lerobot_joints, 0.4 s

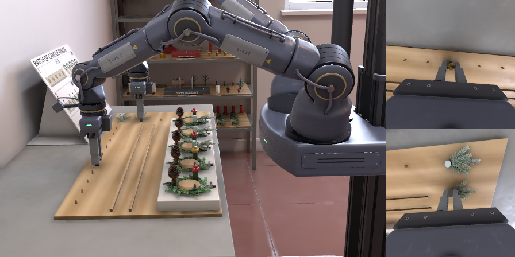R joints 3 50 -18 76 -7 50 -9, 559 -327 34, 0 0 -100, 0 -100 0, 11. L joints -7 69 5 54 -28 64 23, 633 100 30, 0 1 -100, -1 -100 -1, 19. Torso joints 451. Base. Camera 373 1280 459, 0 -96 -29, -100 0 -2
{"right_j1.pos": 2.7, "right_j2.pos": 50.4, "right_j3.pos": -18.3, "right_j4.pos": 76.4, "right_j5.pos": -7.0, "right_j6.pos": 49.5, "right_j7.pos": -9.5, "right_grip.pos": 10, "left_j1.pos": -7.0, "left_j2.pos": 68.5, "left_j3.pos": 5.3, "left_j4.pos": 53.8, "left_j5.pos": -28.0, "left_j6.pos": 64.1, "left_j7.pos": 22.6, "left_grip.pos": 18, "t1.pos": 451.4, "forward.pos": 0.0, "left.pos": 0.0, "turn_left.pos": 0.0}

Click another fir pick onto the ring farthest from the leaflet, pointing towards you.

{"right_j1.pos": 2.5, "right_j2.pos": 50.0, "right_j3.pos": -18.3, "right_j4.pos": 76.5, "right_j5.pos": -7.1, "right_j6.pos": 50.0, "right_j7.pos": -9.4, "right_grip.pos": 7, "left_j1.pos": -7.1, "left_j2.pos": 68.3, "left_j3.pos": 5.3, "left_j4.pos": 53.9, "left_j5.pos": -28.0, "left_j6.pos": 64.3, "left_j7.pos": 22.6, "left_grip.pos": 9, "t1.pos": 451.3, "forward.pos": 0.1, "left.pos": 0.0, "turn_left.pos": 0.0}
